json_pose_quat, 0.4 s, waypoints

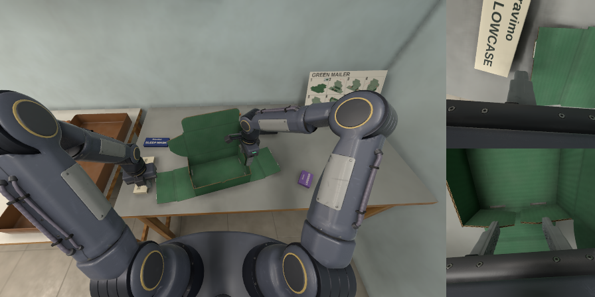R 493 -102 87, 0 0 -100, 96 29 0, 65. L 371 319 51, 0 0 -100, 28 -96 0, 0. Base. Head 0 52. Camera 48 1 721, 61 0 -79, 0 -100 0
{"right": {"position": [0.493, -0.102, 0.087], "rotation": [0.002, 0.594, 0.804, 0.002], "gripper": 0.065}, "left": {"position": [0.371, 0.319, 0.051], "rotation": [0.001, 0.990, 0.143, -0.003], "gripper": 0.000}, "base": [0.000, 0.000, 0.000], "head": [0.001, 0.909]}

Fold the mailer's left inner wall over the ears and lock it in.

{"right": {"position": [0.493, -0.102, 0.081], "rotation": [-0.002, 0.593, 0.806, 0.000]}, "left": {"position": [0.372, 0.316, 0.029], "rotation": [0.000, 0.990, 0.141, -0.002]}, "head": [0.001, 0.907]}
